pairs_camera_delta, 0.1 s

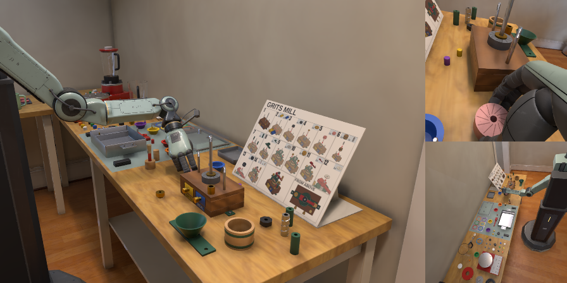R -66 110 1278, 34 88 32, 4 32 -95, 49, tips 19 20 149, 31 88 150, 8 88 150, -13 50 69. Base. Camera 1327, 0 -94 -33

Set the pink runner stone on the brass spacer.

position x=-4 y=-23 z=-1 rotation rx=+0.5 ry=-1.4 rz=-0.5 grip=-15 thumb thumb_x=+0 thumb_y=+13 thumb_z=-2 index index_x=-1 index_y=-7 index_z=-1 middle middle_x=+0 middle_y=-6 middle_z=-2 ring ring_x=+0 ring_y=+0 ring_z=-1 | base forward=+0 left=+0 turn_left=+0.0
